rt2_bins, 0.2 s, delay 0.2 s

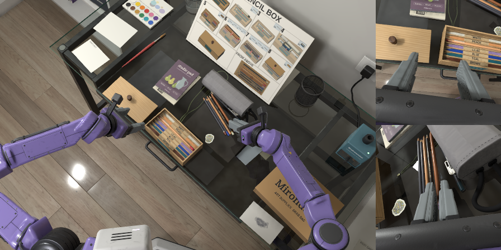R 658 -84 772, 39 69 -61, 69 -66 -30, 10. L 523 238 879, 57 -30 -76, -46 -89 0, 63. Base. Camera 98 -81 2058, 36 11 -93, 31 -95 1

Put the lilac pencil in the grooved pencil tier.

0 128 129 128 113 113 137 226 128 128 128 128 128 128 83 128 128 128
